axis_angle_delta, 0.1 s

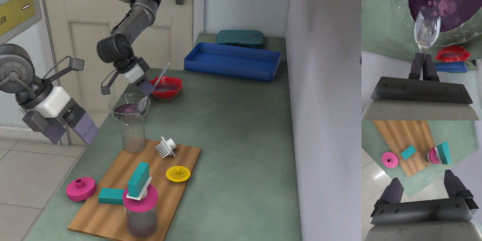R 407 -386 247, 42 21 -88, 87 -37 33, 94. L 431 87 110, 47 27 -84, -50 87 0, 10. Base. Camera 745 -1005 690, -16 84 -53, 98 18 -1

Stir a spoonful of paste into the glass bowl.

right position: 0.0 0.1 0.0
left position: -0.9 2.6 0.0; rotation: -0.44 -0.81 -0.39 0.1; gripper: 0.0
base: 0.0 0.0 0.0
